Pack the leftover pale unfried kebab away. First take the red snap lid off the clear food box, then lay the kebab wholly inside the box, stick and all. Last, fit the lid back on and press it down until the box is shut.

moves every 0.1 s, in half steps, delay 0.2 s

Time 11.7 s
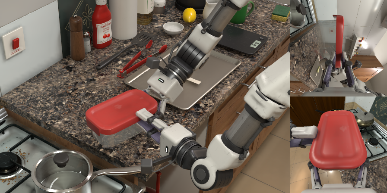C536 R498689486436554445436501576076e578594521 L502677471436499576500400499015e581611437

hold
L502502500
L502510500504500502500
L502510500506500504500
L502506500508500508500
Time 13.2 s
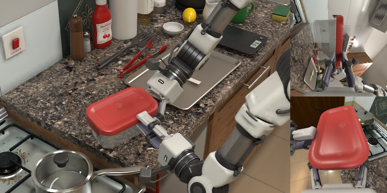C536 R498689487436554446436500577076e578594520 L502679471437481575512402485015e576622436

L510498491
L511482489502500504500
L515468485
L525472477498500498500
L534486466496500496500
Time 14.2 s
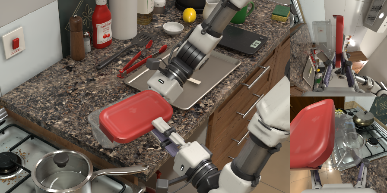C536 R498689487436554446436500577076e578595520 L512676460437478574514403482015e579616426

L508500496
hold
hold
hold
R501502516498506492500
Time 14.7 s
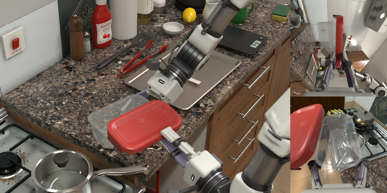C536 R498689486436554446436500577076e578595520 L516677455437481575512402485015e580614420

R498506534497512480500
R493512554496520470500
R489516567498526466500
R488518575500532466500
R488518579504536468500
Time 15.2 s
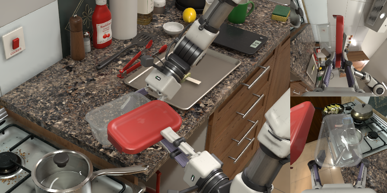C536 R497691492439561450442509581076e576593526 L516677455437481575512402485015e580614420

R486518581511540473500
R486518583515542479500
R486520585517546487500
R486520585520546491500
R488520585520546493500
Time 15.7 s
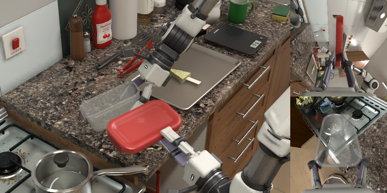C536 R493696512445578471474517595076e573593536 L515677455437481575512402485015e580614420

R488518585520546497500
R488520585520546501500
R486518585520546507500
R488518583521546511500
R486516583521544517500
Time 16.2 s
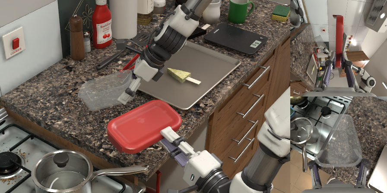C536 R489702534445583507515502599076e570596540 L515677456437481575512402485015e580614420

R488516581521540523500
R488520579520538529500
R488532577516534533500
R488546573512530535500
R491566557508522530500
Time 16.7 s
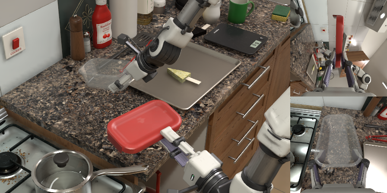C536 R484707557441568543553492584076e561608543 L516677455437481575512402485015e580614420

R496580536505514520500
R501588516503506510500
R504590504
R506578498
R506560498500498502500
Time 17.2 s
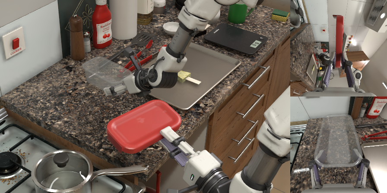C536 R481724568437555555566500575076e554624545 L515677456437481575512402485015e580614420

R506542498
R504530498
R504514498
R504504500500500500520
hold
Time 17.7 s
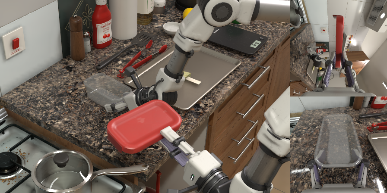C536 R482739568436554555565500576076e551638544 L515677456437481575512402485015e580614420

R502498500
hold
hold
hold
hold
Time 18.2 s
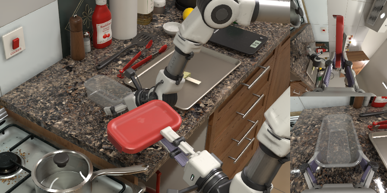C536 R482739568436554555565500576096e551638544 L515677456437481575512402485015e580614420

hold
R504496498
hold
hold
R502498500
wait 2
R517484487
R531468476
R531444476
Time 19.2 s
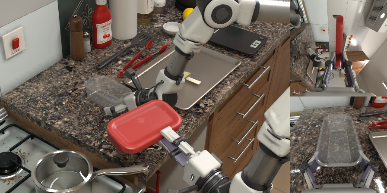C536 R482739568436554555565500576096e551638543 L515677456437481575512402485015e580614420

R525426487500500498500
R528412505496500494500
R539412524491500488500
R563438547485500479500
R585468562479498473500
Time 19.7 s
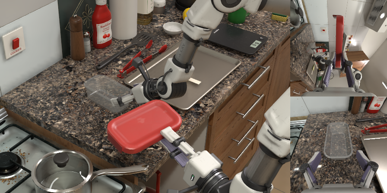C536 R488725564437556554565500576096e555622541 L515677455437481575512402485015e580614420

R598488569474498469500
R600494569474498467460
R600494569476498467460
R602492567476498467460
R602492567474498467460
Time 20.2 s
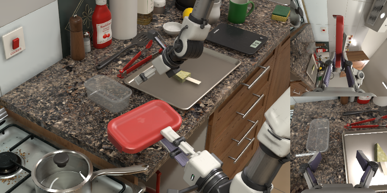C536 R508716578450577541563500577095e565602568 L516677456437481575512402485015e580614420

R602494567474498467500
R602494567476498467500
R597498563478498469500
R587518552480498471500
R570540538483498477500
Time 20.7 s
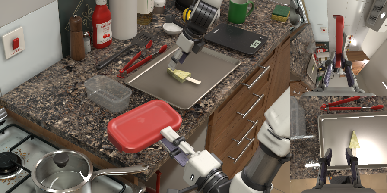C536 R533714596473594521561500579041e591605617 L516677456437481575512402485015e580615420

R543550522491498484500
R520548509498500492500
R510530501
hold
hold
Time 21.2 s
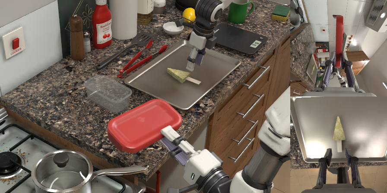C536 R546723605488599508560501580041e609631640 L516677456437481575512402485015e580615420

hold
hold
hold
R502520500500498500500
R502542502
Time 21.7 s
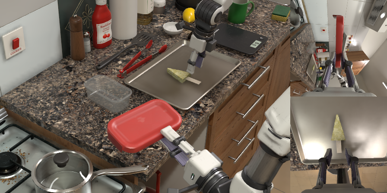C536 R547725605489599508560500580041e608631639 L516677456437481575512402485015e580615420

R502548502
R502538502
R502530500
R504526500
R504514498
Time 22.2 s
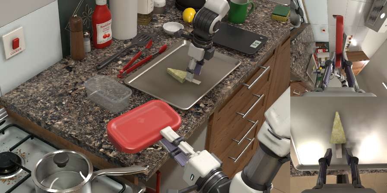C536 R546735605489599508559500580041e600628635 L515677456437481575512402485015e580615420

hold
hold
R504498500500500500476
hold
hold
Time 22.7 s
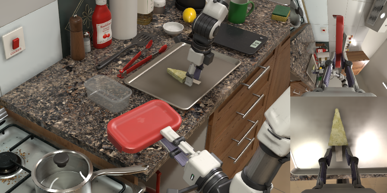C536 R546738605489599508559500580041e598628633 L515677456437481575512402485015e580615420

hold
hold
hold
R504492500
R504470500
R502444498
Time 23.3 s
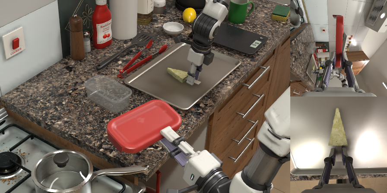C536 R546738605489599508559500580018e597628633 L515677456437481575512402485015e580615420

R500420496
R494410492
R471420481
R446438469
R421464454502502500500
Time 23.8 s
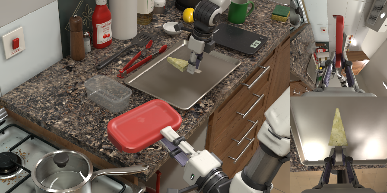C536 R546724604489599508559500580018e607628638 L516677456437481575512402485015e580615420

R405484443500504500500
R399496439500504500500
R397500441498504502500
R399502441498504504500
R399500441
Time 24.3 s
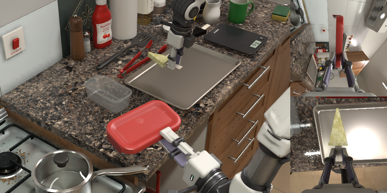C536 R525716593490599509561499579018e582604607 L515677455436481575512402485015e580615420

R399500439500504502500
R397500439
R401502439498504502500
R407502443
R426500456498502504500
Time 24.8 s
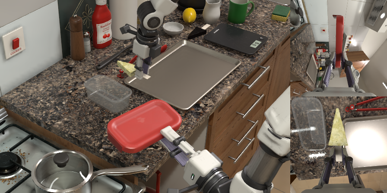C536 R499717579491599510564498577018e563609577 L515677456436481575512402485015e580614420

R448500469
R475498483
R494498492
hold
hold
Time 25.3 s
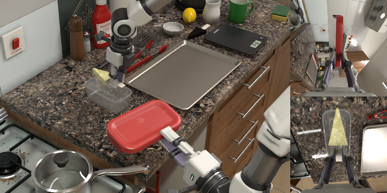C536 R481717569490599509565500576018e555621564 L515677456437481575512402485015e580614420

hold
R502518500
R502538500
R502552500
R502554500
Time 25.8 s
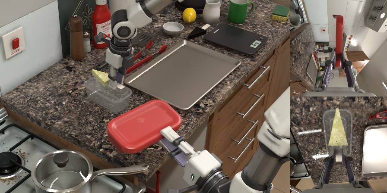C536 R481720569489599509565500576018e555622564 L516677456437481575512402485015e580614420

R504546498
R504536498
R504526498
R504522500
R504522500
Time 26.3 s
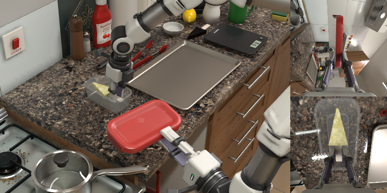C536 R481733569489599509565500576018e552633563 L515677456437481575512402485015e580614420

R502520500
hold
R504502498500500500507
hold
hold
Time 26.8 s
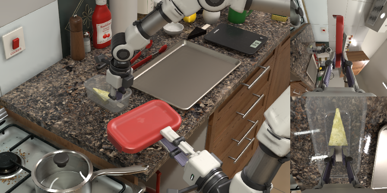C536 R481737569489599509565500576018e551636563 L515677456437481575512402485015e580614420

hold
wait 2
R504474500
R504448500
R504424500
R504416500502500502500
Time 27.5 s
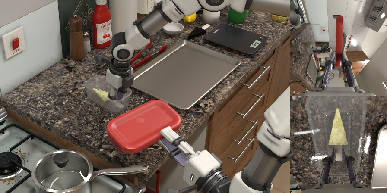C536 R481736569490599509565500576025e551635563 L515677456437481575512402485015e580614420

R508424496508500508500
R510440493515502515500
R514468491523502525500
R515492489528500531540
R515504487526498529540
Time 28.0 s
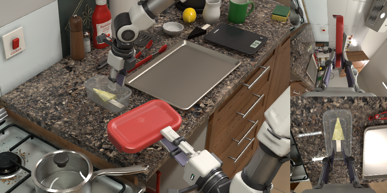C536 R482718568484598514565500576025e556619563 L516677456437481575512402485015e580614420

R513504487521500527540
R513502489521500525540
R514504491521500523531
R516504491521500525500
R515504489524500529500
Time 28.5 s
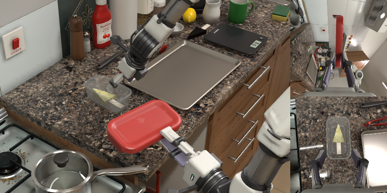C536 R485718566461586533565500576081e558612555 L515677456437481575512402485015e580614420

R515504487526500533500
R515504487528500535500
R511502489524500529500
R510502491517500521500
R506500496509500512500
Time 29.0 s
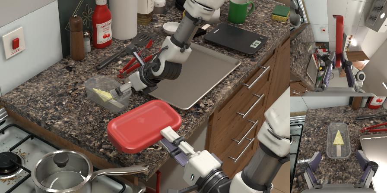C536 R488720563440562551565500576096e557617541 L515677456437481575512402485015e580614420

hold
hold
hold
hold
R502520502
R500542504
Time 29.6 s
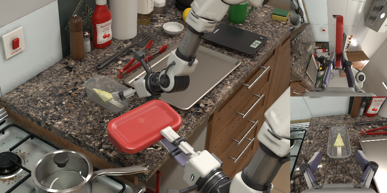C536 R489720562436555554565500576096e557619538 L516677456437481575512402485015e580614420

R498556506
R494556508
R493546510
R491532511
R489522513
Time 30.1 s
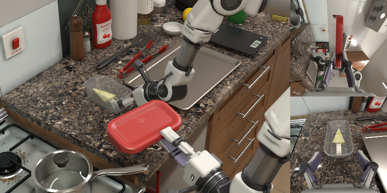C536 R488730563436555555565500576096e554628539 L515677455437481575512402485015e580614420

R487520515
R483518517
R483516515500500500472
R491508511
hold
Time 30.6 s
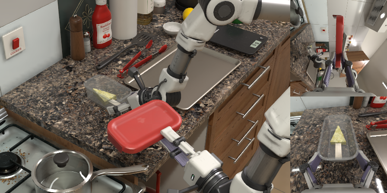C536 R484738567436555554565500576096e551636542 L516677456437481575512402485015e580614420

hold
hold
hold
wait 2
R502492500
R502470500
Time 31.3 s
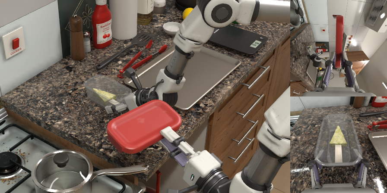C536 R482739568437555554565500576076e551638544 L515677456437481575512402485015e580614420

R502442500502500500500
R504414500
R504394500502500498500
R504384498
R504384492500500498500
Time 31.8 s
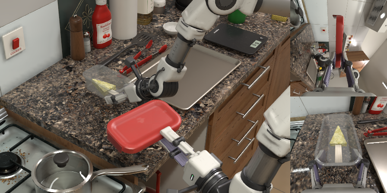C536 R482724568437555554565499576076e554624545 L515677456437481575512402485015e580614420

R507388478498494494500
R510392461495486486500
R513398443493478480500
R516406425489468477500
R519414413487460479500
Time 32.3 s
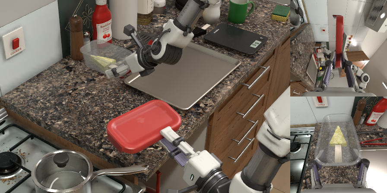C536 R483699563437561549560497580076e563605544 L515677456437481575512402485015e580614420

R519420411485456483500
R517422411483454491500
R517426411482452497500
R519440413484450501500
R519456413486450503500
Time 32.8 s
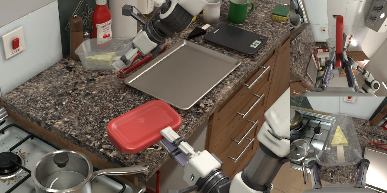C536 R488676539435574514523502597076e582583541 L515677455437481575512402485015e580614420

R519472411486450505500
R519486411486450507500
R521504409488450507500
R521522407488450509500
R523544405491450515500
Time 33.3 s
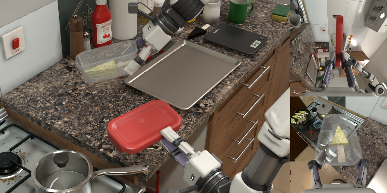C536 R492670518433572481485511598076e587579539 L515677455437481575512402485015e580614420

R523560405495452518500
R521566409499456524500
R520564415501462528500
R517550433501470526500
R514534453503480520500
